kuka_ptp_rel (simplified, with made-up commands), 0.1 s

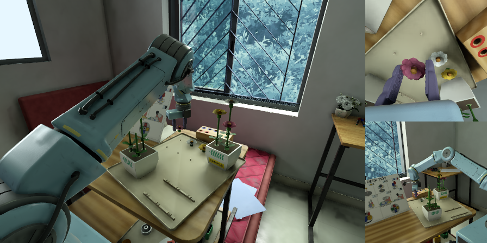R joints 2 62 29 64 -50 73 133, 708 132 870, 0 -1 -100, 83 -56 1, 40. Torso joints 513. Camera 42 -266 1232, 79 47 -40, 52 -86 0

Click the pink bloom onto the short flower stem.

PTP_REL {A1 1.60, A2 -3.86, A3 1.26, A4 4.58, A5 0.42, A6 -0.27, A7 1.04}
GRIP(37.4)
